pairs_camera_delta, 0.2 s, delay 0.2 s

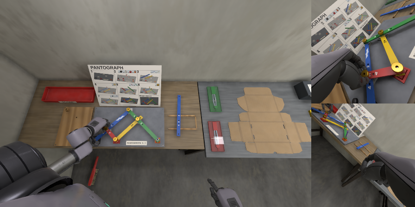R 273 418 664, 0 38 93, -18 -91 37, 0, tips 33 78 95, 26 110 121, 5 40 64, -11 37 59, -27 36 54. L -307 153 895, 0 39 92, -43 83 -35, 17, tips 14 -30 124, 22 -63 125, 5 -61 125, -12 -43 56, -28 -40 51. Base. Head 35 68. Camera 939, 0 -38 -93

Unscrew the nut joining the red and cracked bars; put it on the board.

R: position x=+0 y=+0 z=+0 thumb thumb_x=+0 thumb_y=+0 thumb_z=-1 index index_x=+0 index_y=+0 index_z=+0 middle middle_x=+0 middle_y=+0 middle_z=+1 ring ring_x=+0 ring_y=+0 ring_z=+0 little little_x=+0 little_y=+0 little_z=+0 | L: position x=+1 y=+0 z=+0 rotation rx=+0.6 ry=-16.6 rz=-40.3 grip=-15 thumb thumb_x=+4 thumb_y=-30 thumb_z=-12 index index_x=-1 index_y=+16 index_z=-6 middle middle_x=+0 middle_y=+14 middle_z=-7 ring ring_x=+0 ring_y=+0 ring_z=+0 little little_x=+0 little_y=+0 little_z=+0 | base forward=+0 left=+0 turn_left=+0.0
